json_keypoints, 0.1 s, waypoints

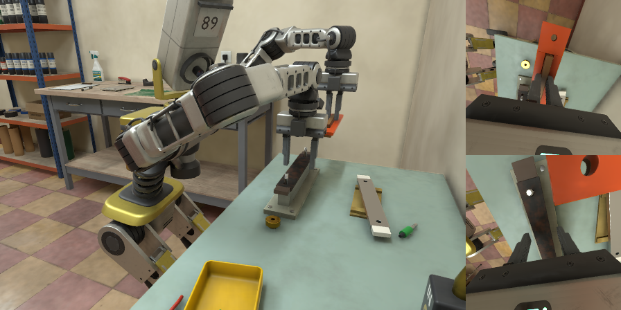R 379 -46 919, 0 0 -100, 100 -10 0, 53. L 442 144 999, 0 0 -100, 100 -10 0, 11. Base. Camera 466 -777 1197, -32 89 -34, 94 33 -1
{"right": {"points": [379.8, -45.8, 1039.0, 343.1, -42.7, 919.1, 415.8, -49.7, 918.9]}, "left": {"points": [442.7, 143.7, 1118.7, 457.9, 142.2, 998.6, 427.0, 145.2, 998.7]}, "base": [0.0, 0.0, 0.000]}

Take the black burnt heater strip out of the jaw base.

{"right": {"points": [379.3, -46.5, 1035.5, 342.9, -42.9, 915.5, 415.6, -49.7, 915.5]}, "left": {"points": [442.7, 143.9, 1118.8, 452.4, 142.7, 998.8, 432.4, 144.8, 998.9]}, "base": [0.0, 0.0, 0.001]}
